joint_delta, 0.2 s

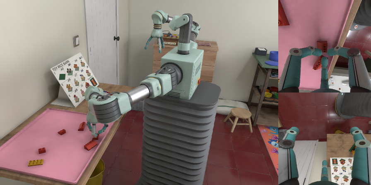R joints -14 108 41 114 -113 134 97, 327 -427 331, 0 0 -100, 35 94 0, 142, tips 0 -82 147, 71 41 147, -71 41 147. L joints 80 75 -97 125 -129 94 -106, 359 366 37, 0 0 -100, -64 -77 0, 16, tips 0 16 133, 14 -8 132, -14 -8 132. Torso joints 396. Base. Camera -251 1230 777, 36 -83 -42, -91 -41 3

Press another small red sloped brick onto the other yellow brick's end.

L483495496493493482512500t500500500i500500500m500500500 B500500500
